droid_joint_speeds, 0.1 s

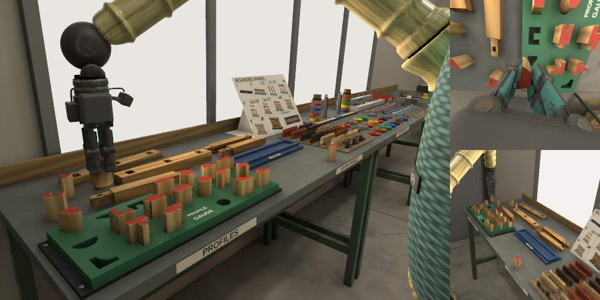R joints 131 3 37 89 -36 -56 -8, 776 57 137, 0 -1 -100, -82 57 0, 20. Torso joints 550. Base. Camera 300 518 354, 37 -88 -29, -92 -39 1

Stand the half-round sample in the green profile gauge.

[-0.07, -0.27, 0.24, -0.08, -0.01, 0.00, -0.29, 0.91, 0.001, 0.000, 0.000, 0.00]
